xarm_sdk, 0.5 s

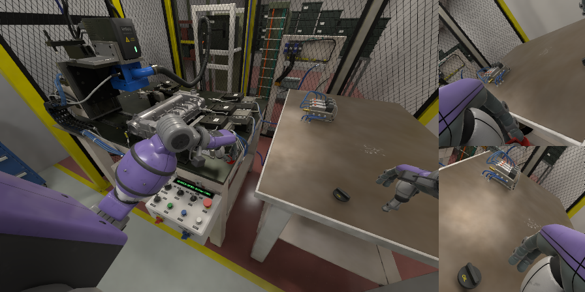R 511 -273 1070, 9 0 -100, 99 -14 9, 75, tips 15 3 124, 23 93 125, 7 92 126, -10 40 66. L 442 165 1086, 26 -14 -95, -84 46 -30, 0, tips 15 -41 122, 23 -56 124, 6 -57 124, -10 -43 56. Base. Head 26 39. Camera 97 37 1434, 70 34 -63, 43 -90 0
right.set_servo_cartesian([510.5, -273.4, 1070.3, 174.9, -0.5, 82.1])
right.set_gripper_position(662)
right.move_thumb(15.1, 3.0, 124.0)
right.move_index(23.2, 93.3, 125.5)
right.move_middle(6.6, 92.0, 125.6)
right.move_ring(-10.4, 40.0, 66.0)
left.set_servo_cartesian([442.0, 164.8, 1086.0, -162.6, 0.2, -118.7])
left.set_gripper_position(1)
left.move_thumb(15.5, -41.3, 122.4)
left.move_index(22.8, -56.2, 124.2)
left.move_middle(5.9, -56.6, 124.3)
left.move_ring(-10.0, -42.8, 55.7)
base.move(0.0, 0.0, 0.0)
head.move(25.7, 38.9)

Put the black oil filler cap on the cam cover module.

right.set_servo_cartesian([578.1, -276.7, 1004.8, 179.0, -0.2, 74.8])
right.set_gripper_position(668)
right.move_thumb(15.1, 1.6, 124.0)
right.move_index(23.3, 92.1, 125.5)
right.move_middle(6.7, 91.7, 125.8)
right.move_ring(-10.4, 39.8, 66.8)
left.set_servo_cartesian([442.1, 164.7, 1086.0, -162.6, 0.2, -118.8])
left.set_gripper_position(0)
left.move_thumb(15.7, -47.4, 120.2)
left.move_index(22.1, -51.6, 122.4)
left.move_middle(5.6, -52.8, 122.3)
left.move_ring(-9.9, -42.0, 56.2)
base.move(0.0, -0.1, 0.0)
